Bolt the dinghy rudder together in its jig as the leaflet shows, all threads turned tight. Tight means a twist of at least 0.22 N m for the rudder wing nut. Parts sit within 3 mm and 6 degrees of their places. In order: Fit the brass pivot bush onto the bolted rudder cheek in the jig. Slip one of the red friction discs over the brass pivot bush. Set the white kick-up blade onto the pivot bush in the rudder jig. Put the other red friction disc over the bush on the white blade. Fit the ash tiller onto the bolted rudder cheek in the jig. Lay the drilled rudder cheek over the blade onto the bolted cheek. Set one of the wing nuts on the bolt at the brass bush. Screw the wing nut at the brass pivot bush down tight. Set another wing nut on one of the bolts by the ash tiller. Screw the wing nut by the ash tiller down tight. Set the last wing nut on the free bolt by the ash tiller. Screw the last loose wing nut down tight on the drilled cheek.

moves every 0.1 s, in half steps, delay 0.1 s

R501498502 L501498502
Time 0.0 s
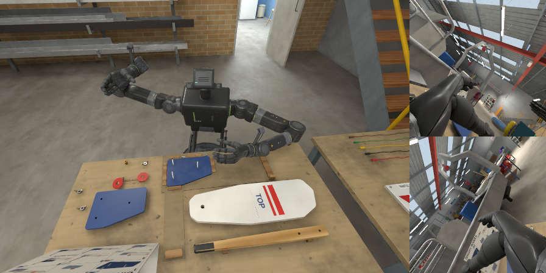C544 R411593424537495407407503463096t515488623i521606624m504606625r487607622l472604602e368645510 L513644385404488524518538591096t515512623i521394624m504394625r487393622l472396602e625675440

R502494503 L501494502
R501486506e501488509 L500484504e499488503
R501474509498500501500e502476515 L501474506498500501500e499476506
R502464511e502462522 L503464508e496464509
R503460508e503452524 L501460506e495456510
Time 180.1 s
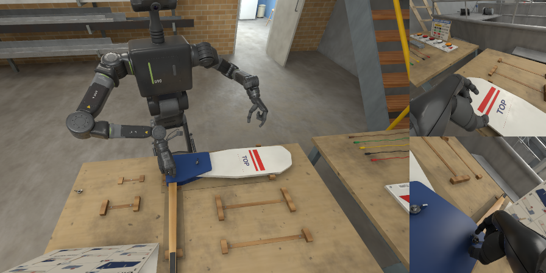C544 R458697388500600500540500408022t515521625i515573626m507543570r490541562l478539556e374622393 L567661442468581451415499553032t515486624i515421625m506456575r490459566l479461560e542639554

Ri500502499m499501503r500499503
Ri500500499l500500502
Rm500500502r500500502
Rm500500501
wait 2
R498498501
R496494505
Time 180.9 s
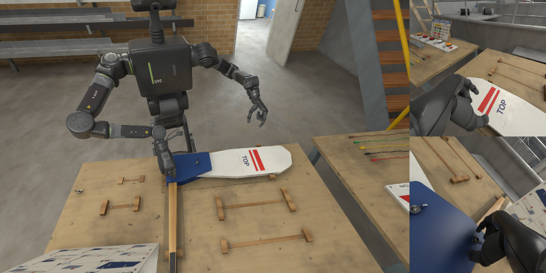C544 R458697388500600500540500408026t515518625i515575625m506544574r490540566l479539559e374622393 L567661442468581451415499553032t515486624i515421625m506456575r490459566l479461560e542639554

R494492509
R492490510
R489490509500498500500
R474492504502490499500
R461496501502480499500e449474506
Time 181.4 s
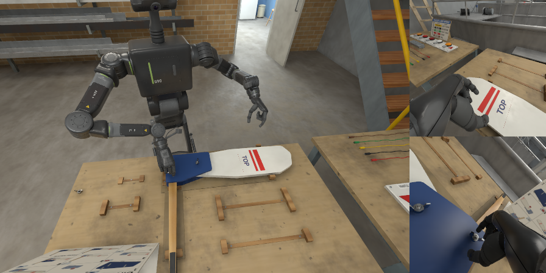C544 R456695390500600500542500409026t515518625i515575625m506544574r490540566l479539559e371621393 L568661442468581451415499553032t515486624i515421625m506456575r490459566l479461560e542639554

R458500508500476500500e449476508
R464500518500476500500e457482510
R477500528502476499500e468488508
R491500534502476499500e482492504
R506500532500476500500i500496500
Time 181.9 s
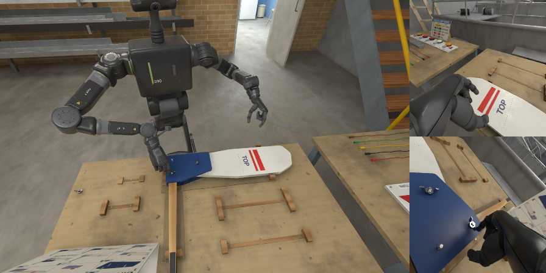C544 R448695394500600500559500420028t515518625i515578625m506544574r490540566l479539559e361617395 L567661442468581451415499553032t515486624i515421625m506456575r490459566l479461560e542639554

R519500523500474500500i501495500
R530500510500474500500
R533500496500476500500i501497500
R532500480500476500500
R524500466502476499500
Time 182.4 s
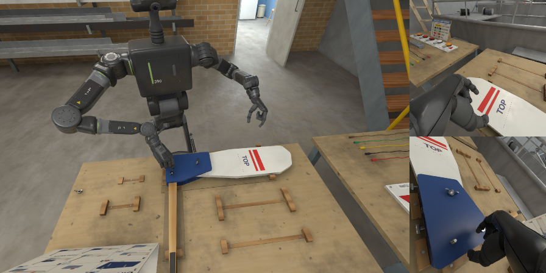C544 R453695398500600500575500434025t515518625i515572625m506543574r490540566l479539559e365615393 L567661442468581451415499553032t515486624i515421625m506456575r490459566l479461560e542639554

R509500457502476499500i500503501e505464490
R493500455500476500500i500504501
R478500457500476500500i499505501
R466500465500476500500i499505500
R456500475500478500500i498505500
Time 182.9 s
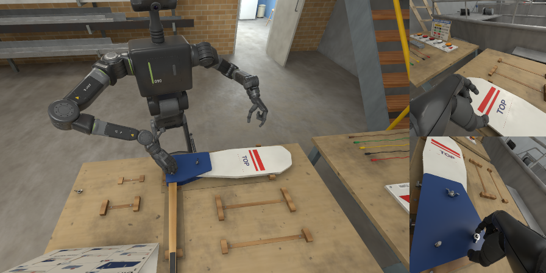C544 R454695389500600500588500453026t515518625i516574626m506544574r490540566l479539559e364605391 L568661443468581451415499553032t515486624i515421625m506456575r490459566l479461560e542639554

R453502489500478500500i499501499
R460502508500478500500i499498499
R469500522500476500500i500495499
R484500531501476502500i500494500
R500500531501476502500i501493500
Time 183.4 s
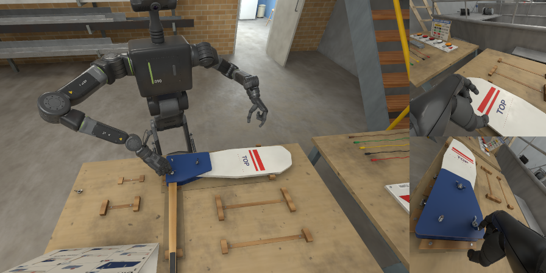C544 R445695389501600500596499473029t515518625i514580625m506544574r490540566l479539559e360599392 L567661442468581451415499553032t515486624i515421625m506456575r490459566l479461560e542639554

R519500526500476500500i501494500
R529500517502476499500i501495500
R536500501502476499500i501498500
R536500487500476500500
R526500481500480500500i500503500
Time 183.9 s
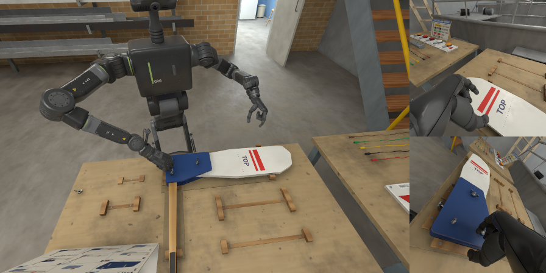C544 R451695393501600500600499494024t515518625i515570625m506543574r490540566l479539559e372592388 L567661442468581451415499553032t515486624i515421625m506456575r490459566l479461560e542639554

R515500479500486500500i500505501
R511498476499490498500i500506501
R509498476499490498500i500506501
R503498475500488500500i499505500e537480498
R494500468501484502500e521488499
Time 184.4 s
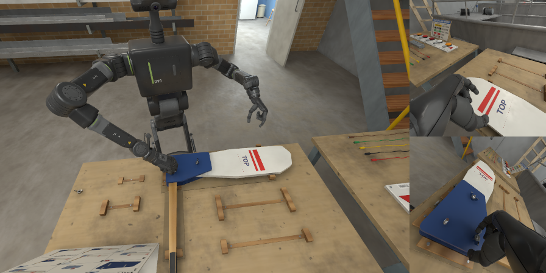C544 R455695388502600500600498506025t515518625i516574626m506544574r490540566l479539559e384586386 L567661442468581451415499553032t515486624i515421625m506456575r490459566l479461560e542639554

R487500464499482503500i498503500e493504500
R473502468499480503500e468520501 Le499502498
R466502476500480500500e464520503
R472500485500486500500i499497500
Ri500495500
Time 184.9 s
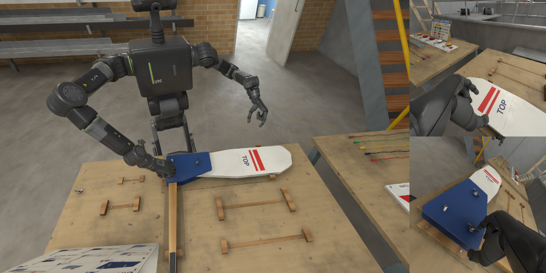C544 R450695382500600500597500524029t515518625i514581626m506544574r490540566l479539559e379588386 L567661442468581451415499553032t515486624i515421625m506456575r490459566l479461560e542639554

Ri501493499
Ri501493499
Ri501492499
hold
R489500502500496500500i501493500
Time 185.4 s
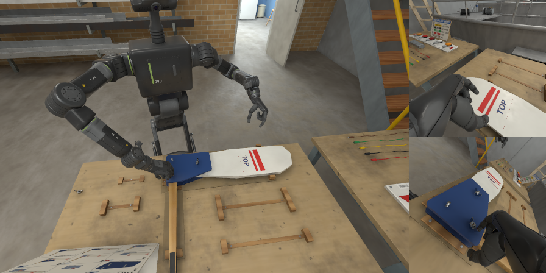C544 R450695381500600500597500524027t515518625i514577625m506544574r490540566l479539559e379588386 L568661442468581451415499553032t515486624i515421625m506456575r490459566l479461560e542639554

R474500504500486500500
R471500514500480500500e473510505
R477500524500476500500e479512504
R493500530502476499500e489512502
R510500531502476499500e506512499
